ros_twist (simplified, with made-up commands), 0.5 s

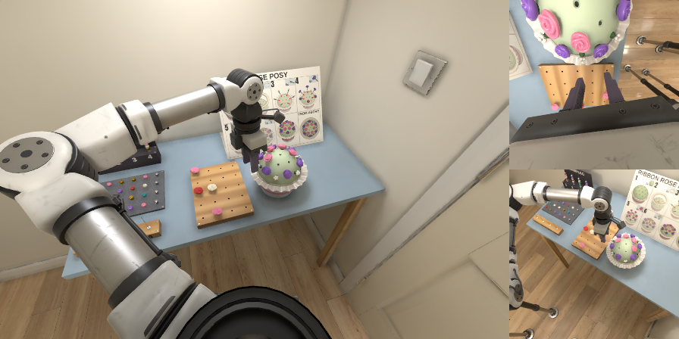R 691 6 938, -5 -5 -100, -87 -49 7, 36. Base. Camera 250 -1 1377, 69 -1 -72, -1 -100 0

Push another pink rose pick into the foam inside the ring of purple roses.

twist: {linear: {x: -0.089, y: 0.109, z: -0.083}, angular: {x: 0.32, y: 0.22, z: 0.57}}
gripper: {position: 0.036}
cmd_vel: {linear: {x: 0.000, y: 0.000}, angular: {z: 0.000}}
